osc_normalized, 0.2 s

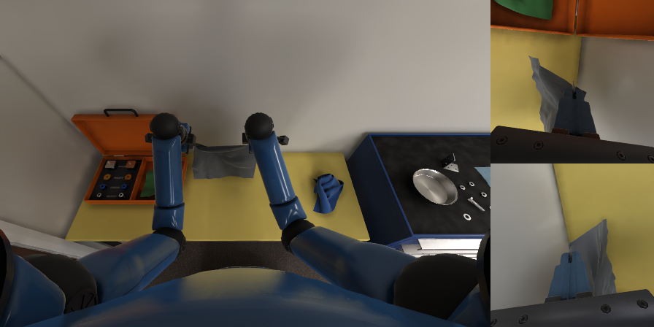R 575 -36 276, 43 1 -90, -90 -1 -43, 3. L 574 213 276, 43 0 -90, 90 -10 42, 3. Base. Head 0 57. Camera 100 0 887, 54 0 -84, 0 -100 0

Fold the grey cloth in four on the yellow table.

[0.095, 0.024, 0.168, 0.000, -0.121, 0.000, 0.87, 0.096, 0.023, 0.170, 0.014, -0.121, -0.001, 0.89, 0.000, 0.000, 0.000, 0.000, 0.000]
